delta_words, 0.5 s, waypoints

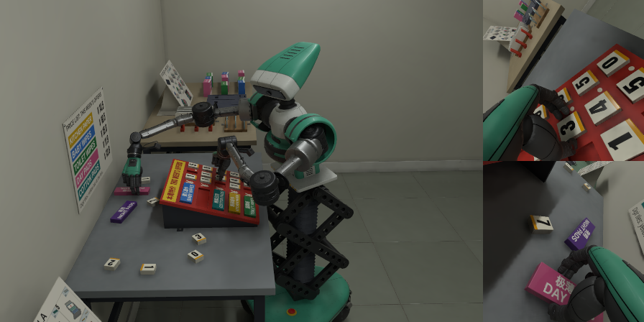R -473 946 1846, 0 100 -1, -3 -1 -100, 47, tips 15 15 124, 24 78 126, 7 75 125, -10 40 66, -21 39 59. L -103 879 1834, -26 97 0, 0 0 -100, 38, tips 15 -21 124, 24 -74 125, 6 -74 125, -10 -43 56, -22 -41 51. Base. Camera 967, -1 41 91, 100 2 0

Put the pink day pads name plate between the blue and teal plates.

R right 0 tipaway 0 close 20t501517498i499490499m499492498r500500497l501500497 L left 1 up 23 near 16 tipaway 1 ccw 3 open 17t500510500i500491500m500492500r500504508l500502505 B500500500
